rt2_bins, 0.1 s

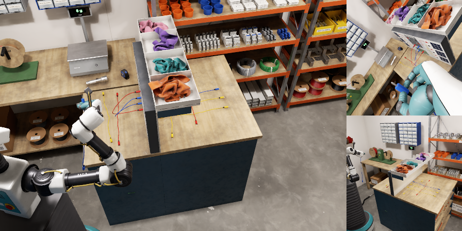R 301 -278 664, 27 90 -34, 83 -40 -39, 1, tips 18 35 106, 19 56 107, 7 45 62, -10 43 56, -22 42 51. Base. Camera -590 -953 1691, 65 19 -73, 25 -97 -3

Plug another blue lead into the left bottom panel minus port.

0 128 128 128 128 128 128 255 128 128 128 128 128 128 128 128 128 128 128 128 128 128 128 129 142 125
